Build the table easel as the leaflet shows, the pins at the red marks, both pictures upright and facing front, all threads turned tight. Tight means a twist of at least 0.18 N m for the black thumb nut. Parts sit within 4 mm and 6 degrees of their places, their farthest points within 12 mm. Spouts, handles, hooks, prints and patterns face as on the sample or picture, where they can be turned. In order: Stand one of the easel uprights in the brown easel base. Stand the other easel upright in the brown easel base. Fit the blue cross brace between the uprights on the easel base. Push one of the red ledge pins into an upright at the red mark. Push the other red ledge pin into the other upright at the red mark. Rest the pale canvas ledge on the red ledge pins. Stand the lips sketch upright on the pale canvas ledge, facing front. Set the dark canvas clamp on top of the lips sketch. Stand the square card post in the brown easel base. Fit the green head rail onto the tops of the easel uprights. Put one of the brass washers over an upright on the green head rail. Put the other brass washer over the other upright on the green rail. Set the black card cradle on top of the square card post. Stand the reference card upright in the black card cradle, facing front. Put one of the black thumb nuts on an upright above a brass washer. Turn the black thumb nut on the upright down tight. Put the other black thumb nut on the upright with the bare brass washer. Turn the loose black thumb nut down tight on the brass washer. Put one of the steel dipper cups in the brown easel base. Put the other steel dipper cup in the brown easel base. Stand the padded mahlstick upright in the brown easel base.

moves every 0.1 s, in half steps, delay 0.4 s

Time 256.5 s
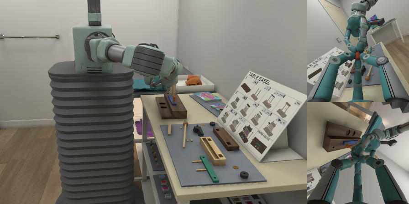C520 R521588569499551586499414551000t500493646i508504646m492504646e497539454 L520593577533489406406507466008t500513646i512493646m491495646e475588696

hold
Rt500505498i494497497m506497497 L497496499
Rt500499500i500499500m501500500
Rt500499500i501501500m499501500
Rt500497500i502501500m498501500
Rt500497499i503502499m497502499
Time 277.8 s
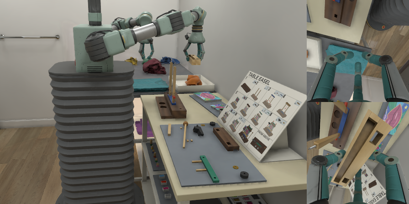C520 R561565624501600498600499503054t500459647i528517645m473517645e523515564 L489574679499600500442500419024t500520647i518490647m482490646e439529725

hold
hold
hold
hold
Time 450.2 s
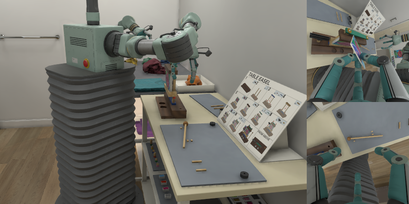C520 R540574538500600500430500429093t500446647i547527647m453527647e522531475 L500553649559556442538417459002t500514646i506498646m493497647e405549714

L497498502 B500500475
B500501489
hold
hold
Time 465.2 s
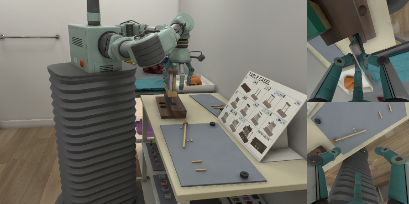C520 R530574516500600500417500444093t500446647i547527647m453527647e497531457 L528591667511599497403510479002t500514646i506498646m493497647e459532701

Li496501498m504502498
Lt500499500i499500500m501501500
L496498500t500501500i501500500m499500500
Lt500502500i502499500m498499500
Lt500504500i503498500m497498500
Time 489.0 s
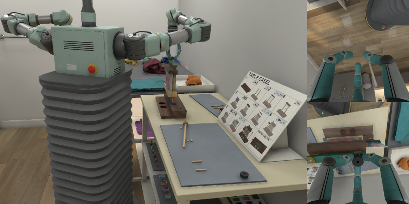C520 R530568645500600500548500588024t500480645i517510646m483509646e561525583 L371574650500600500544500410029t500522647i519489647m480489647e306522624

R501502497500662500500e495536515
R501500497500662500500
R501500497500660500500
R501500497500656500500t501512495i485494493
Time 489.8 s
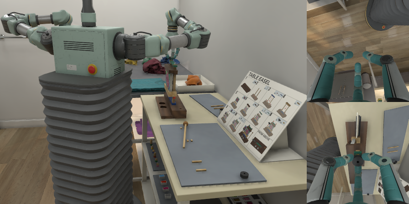C520 R530568645500600500586500448023t500480645i518509646m484510646e561533586 L371574650500600500544500410029t500522647i519489647m480489647e306522624

R501500497500646500500e500502500
R501500497501646502500e500502500
R501500497501646502500t501511495m510490495
R502500496500646500500e498502504
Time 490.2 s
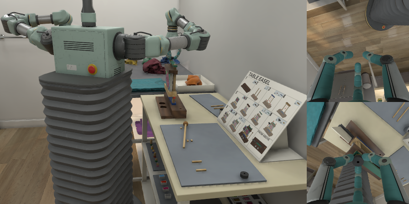C520 R530568645500600500519500402023t500480645i518509646m484510646e560535587 L371574650500600500544500410029t500522647i519489647m480489647e306522624

R502500496500646500500e498502504
R501500497498644501500e498500504
R501500497500644500500e498502504
R501500497501644502500e498502504
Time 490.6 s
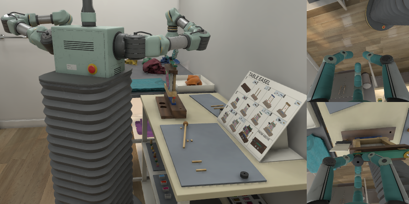C520 R530568645500600501442501418023t500480645i518510646m483510646e560535586 L371574650500600500544500410029t500522647i519489647m480489647e306522624

R501500497500646500500e498504504
R501500497500646500500e498504504
R501500497500646500500t501511495i486493494m511491494e498502504
R501500497500646500500t501511495e498498501
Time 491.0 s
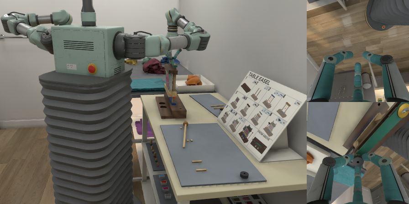C520 R530568645500600500401500485023t500480645i517510646m483510646e560536587 L371574650500600500544500410029t500522647i519489647m480489647e306522624

R501500497501646502500t501511495
R501500497501646502500t501511495e498506504
R501498497501632502500
R501500497500590500500
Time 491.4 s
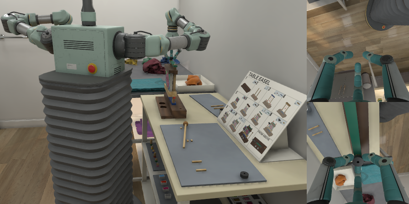C520 R530568645500600500421500562023t500480645i518510646m483510646e560536587 L371574650500600500544500410029t500522647i519489647m480489647e306522624

R501500497500548500500
hold
hold
hold
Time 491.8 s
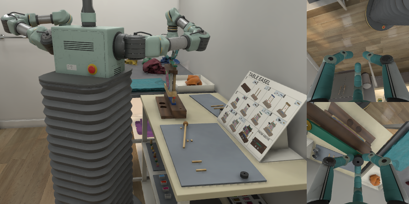C520 R530568645500600501488499599023t500480645i518510646m483510646e560536587 L371574650500600500544500410029t500522647i519489647m480489647e306522624

Rt501510496i487493494m510492495
Rt500505498i494497498m504496498
Rt500499500i501500500m499500500
Rt500498500i501501500m499501500
Rt500497500i502502500m498501500
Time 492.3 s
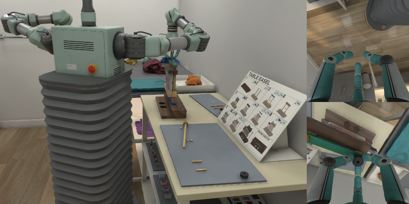C520 R530568645500600500501500600024t500480646i518510646m483510646e560537587 L371574650500600500544500410029t500522647i519489647m480489647e306522624

Rt500496500i503502500m497502500
Rt500495500i504502500m494503500
Rt500497501
R501498497500498500500t500498501
R501498497500464500500i502501500e501478497
R501498497500418500500t500499500e504460491
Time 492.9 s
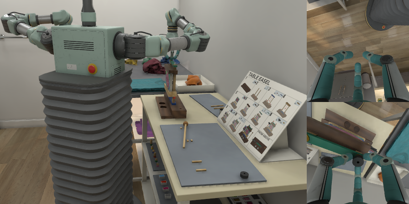C520 R530568645500600500501500600032t500476646i521512646m480512646e560537587 L371574650500600500544500410029t500522647i519489647m480489647e306522624

R501496497500376500500
R500496496500356500500
R500498496500348500500
R501498497500346500500
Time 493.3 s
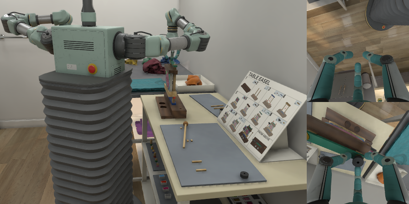C520 R530569645500600500492500600039t500473647i524514646m476514647e560537587 L371574650500600500544500410029t500522647i519489647m480489647e306522624

R501498497500346500500
R501496497500346500500
R501498497500346500500
R501496497500346500500
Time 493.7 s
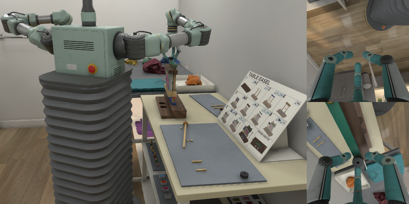C520 R530568644500600500424500565040t500472646i524514646m476514647e561529584 L371574650500600500544500410029t500522647i519489647m480489647e306522624

R501498497500346500500
R501498497500346500500
R501498497500346500500
R501498497500346500500
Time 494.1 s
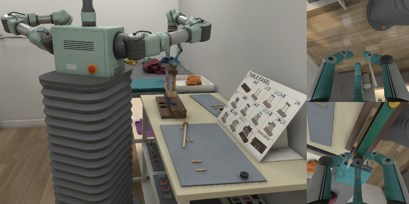C520 R530568645500600500401500484040t500472646i524514646m476514647e561524583 L371574650500600500544500410029t500522647i519489647m480489647e306522624

R501496497500346500500
R501496497500346500500
R501496497500346500500
R501498497500344500500
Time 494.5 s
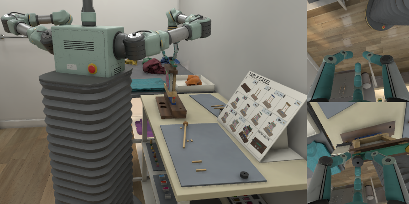C520 R530568645500600500448500415040t500472646i524514646m476514647e561520582 L371574650500600500544500410029t500522647i519489647m480489647e306522624

R500498496500344500500
R500498496500346500500
R500498496500346500500
R501498497500346500500
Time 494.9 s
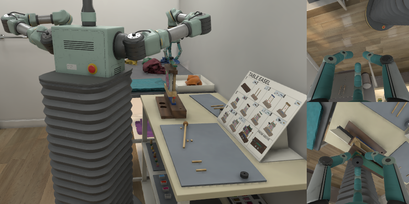C520 R530568645500600500530500405040t500472646i524514646m476514647e560516581 L371574650500600500544500410029t500522647i519489647m480489647e306522624

R501498497500346500500
R501496497501346502500
R501496497501346502500
R501498497500346500500
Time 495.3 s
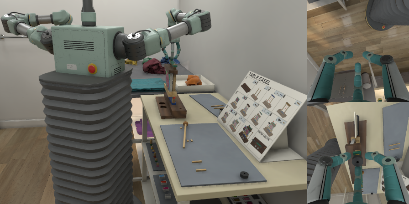C520 R530568644500600500592500461040t500472646i524514646m476514647e559513580 L371574650500600500544500410029t500522647i519489647m480489647e306522624

R501498497500380500500
R501498497500426500500
hold
hold
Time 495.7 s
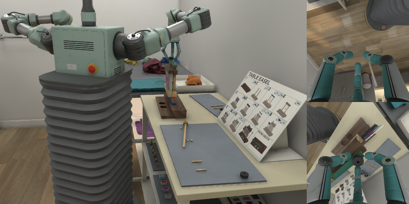C520 R530568644500600500589500545040t500472646i524514646m476514647e559510580 L371574650500600500544500410029t500522647i519489647m480489647e306522624

hold
hold
Rt500506500i495497500m505497500
Rt500512500i490494500m510494500
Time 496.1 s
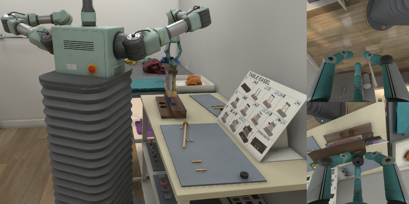C520 R530568644500600500562500578040t500472646i524514646m476514647e558509579 L371574650500600500544500410029t500522647i519489647m480489647e306522624

Rt500511500i490494500m510494500
Rt500502499i497498499m504498499
Rt500504497i493495496m507497496
Rt500509495i488492493m512494493
R501498497500514500500t500507497i490494495m508495495
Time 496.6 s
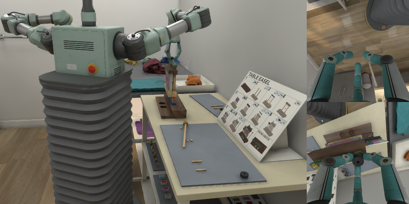C520 R530568644500600500562500578026t500480647i519511647m482510647e558509579 L371574650500600500544500410029t500522647i519489647m480489647e306522624

R501498497500554500500i491495495m508496496
R501496497500600500500
R501496497500632500500
R501496497500646500500m507495496
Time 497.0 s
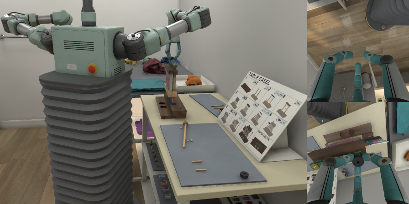C520 R530568644500600500562500578023t500480646i518510646m483509646e558509579 L371574650500600500544500410029t500522647i519489647m480489647e306522624

R501498497500650500500
R499496498500650500500
R500498496500650500500t500507497
R498496497500650500500i490495496
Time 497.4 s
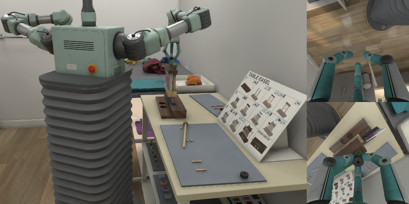C520 R530568644500600500593500537024t500480646i518510646m484510646e559510580 L371574650500600500544500410029t500522647i519489647m480489647e306522624

R500496496500650500500i490496496
R501496497500650500500m507494496e502524511
R501496497500650500500i489495495m508494496
R501498497500650500500i490495495m507495496
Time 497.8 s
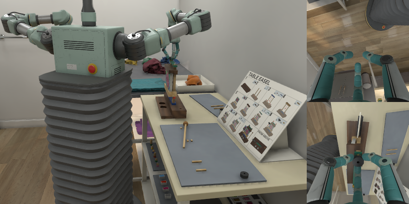C520 R530568645500600500590500455024t500480646i518510646m483510646e559513580 L371574650500600500544500410029t500522647i519489647m480489647e306522624

R501498497500650500500m508494496
R501498497500650500500t500508497i489495495
R500496496500650500500t500507497
R500496496500650500500t500509496i488494494m510494495
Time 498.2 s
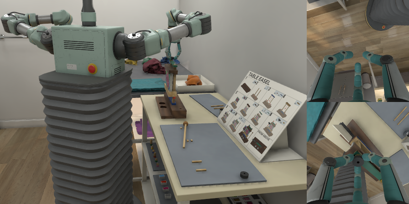C520 R530568645500600500527500404023t500481646i518510646m483509646e560516581 L371574650500600500544500410029t500522647i519489647m480489647e306522624

R501496497500650500500t500507497i490494496m508494496
R501498497500650500500t500509496i489494494m510494495
R501496497500650500500t500510496i487493494m511493494
R499496498500650500500i487493493
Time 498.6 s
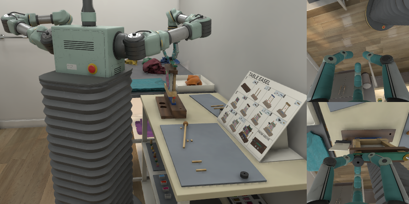C520 R530569645500600500446500416023t500481646i518510646m483509646e561520581 L371574650500600500544500410029t500522647i519489647m480489647e306522624

R499496498500650500500
R498498497500650500500t500507497i490494495m508494496
R500496496501650502500t500506497i491495496m507495496
R500496496501650502500t500507497i490494495m508494496
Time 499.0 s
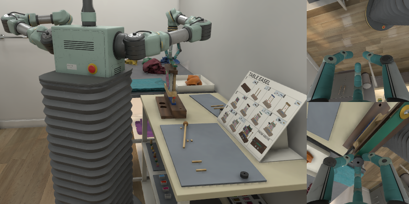C520 R530569645500600500401500483023t500481646i518510646m483509646e561523582 L371574650500600500544500410029t500522647i519489647m480489647e306522624

R501496497501650502500t500509496i489494494m510493495
R501496497500650500500i488494494e494534516
R501498497500650500500t500508497i490495495m508494496
R499498498500636500500t500506497i491495496m507495497
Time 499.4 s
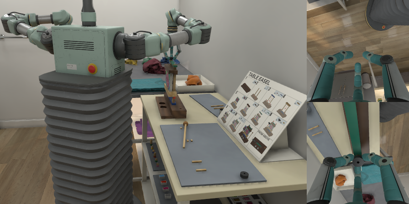C520 R530569644500600500422500562023t500481646i518510646m483509646e561527584 L371574650500600500544500410029t500522647i519489647m480489647e306522624

R499496498500596500500
hold
hold
hold
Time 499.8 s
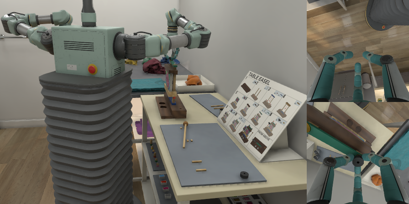C520 R530569644500600500494500600023t500481646i518510646m483509646e561532585 L371574650500600500544500410029t500522647i519489647m480489647e306522624

hold
hold
hold
R500496496
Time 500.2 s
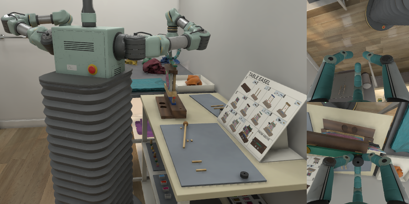C520 R530569645500600500525500597024t500480646i518510646m483509646e560535586 L371574650500600500544500410029t500522647i519489647m480489647e306522624

R500494496
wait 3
Rt500504498i494497497m504496497
Rt500501500i499499500m501499500
Rt500499500i501501500m499501500
Rt500498500i502501500m498501500
Rt500497500i503502500m497502500
Rt500495500i504502500m495503500
Ri503502500
Rt500497500i502502500m497502500
hold
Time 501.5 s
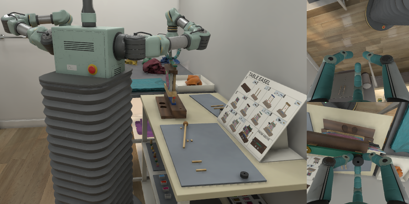C520 R530568644500600500525500597027t500478646i520511646m481510646e560535586 L371574650500600500544500410029t500522647i519489647m480489647e306522624

Rt500499500i501501500m499501500
R501498497501486502500
R501498497500444500500
R501498497500398500500
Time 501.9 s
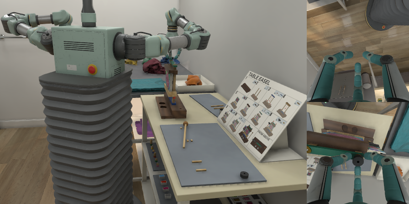C520 R530568644500600500525500597037t500473646i523513646m477513646e560534586 L371574650500600500544500410029t500522647i519489647m480489647e306522624

R501498497500366500500
R501498497500354500500
R501498497500350500500
R501498497500348500500
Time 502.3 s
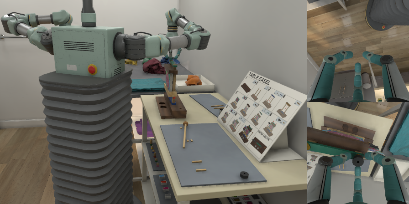C520 R530568644500600500510500599039t500473646i524514646m476514646e560534586 L371574650500600500544500410029t500522647i519489647m480489647e306522624

R501498497500348500500
R501498497500348500500
R501498497500350500500
R500498496500350500500
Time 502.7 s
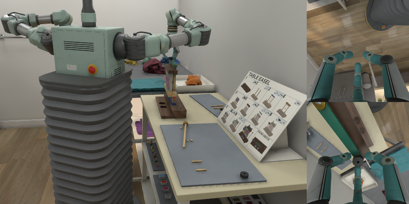C520 R530568644500600500435500576039t500473646i524514646m476514646e561529584 L371574650500600500544500410029t500522647i519489647m480489647e306522624

R500496496500350500500
R501496497500348500500
R501498497500348500500
R501498497500348500500
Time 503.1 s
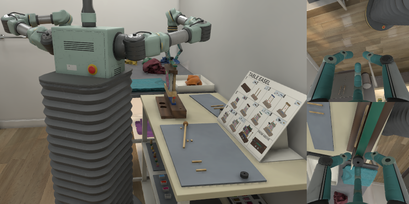C520 R530568644500600500400500502039t500473646i524514646m476514646e561525583 L371574650500600500544500410029t500522647i519489647m480489647e306522624

R501498497500348500500
R501498497500348500500
R499498498500348500500
R499498498500350500500
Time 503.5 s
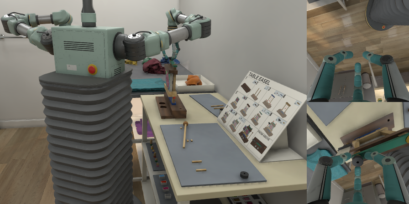C520 R530568644500600500432500426039t500473646i524514646m476514646e561520582 L371574650500600500544500410029t500522647i519489647m480489647e306522624

R501496497500350500500
R501496497500350500500
R501496497500348500500
R501498497501348502500
